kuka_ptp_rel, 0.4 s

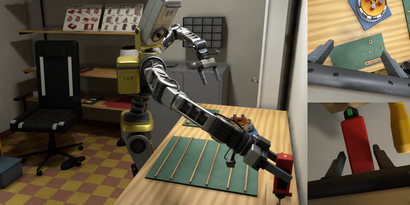R joints 109 91 -129 34 -16 36 -69, 363 -848 183, 80 -37 -47, 41 91 0, 64. L joints 125 43 -113 125 -80 54 -153, 393 74 223, 27 -35 -90, -79 -61 0, 110. Torso joints 468. Base. Camera -70 -1602 640, 8 95 -30, 100 -9 -1

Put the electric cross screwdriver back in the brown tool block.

R: PTP_REL {A1 -7.89, A2 12.13, A3 23.02, A4 16.36, A5 -26.15, A6 -0.54, A7 14.74}
L: PTP_REL {A1 0.02, A2 0.04, A3 0.01, A4 -0.02, A5 0.07, A6 0.02, A7 -0.07}
